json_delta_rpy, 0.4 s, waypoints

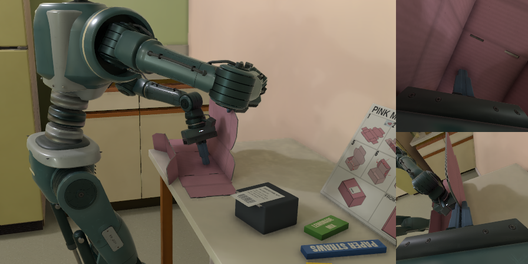R 452 -132 994, 23 79 -57, 94 -33 -7, 2. L 415 -45 797, 13 -27 -95, -98 11 -16, 0. Base. Camera -373 -1259 1320, 51 82 -28, 85 -53 1

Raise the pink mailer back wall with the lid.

{"right": {"position": {"x": 20.6, "y": -1.5, "z": -5.9}, "rotation": {"roll": 0.4, "pitch": 2.4, "yaw": 3.4}, "grip": 0.00}, "left": {"position": {"x": 7.7, "y": 21.2, "z": 14.1}, "rotation": {"roll": -4.9, "pitch": 4.4, "yaw": 2.9}, "grip": 0.01}}
